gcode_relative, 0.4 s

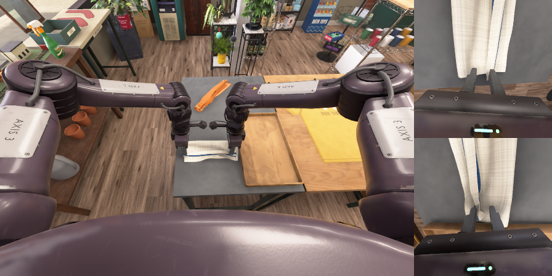R 456 -110 24, -17 0 -98, 98 1 -17, 26. L 457 101 24, -17 0 -98, -98 -1 17, 26. Base. Head 0 57. Camera 126 0 638, 54 0 -84, 0 -100 0

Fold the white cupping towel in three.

T1 G91 G1 X-16.4 Y0.0 Z0.3
T2 G91 G1 X-17.3 Y0.0 Z0.3
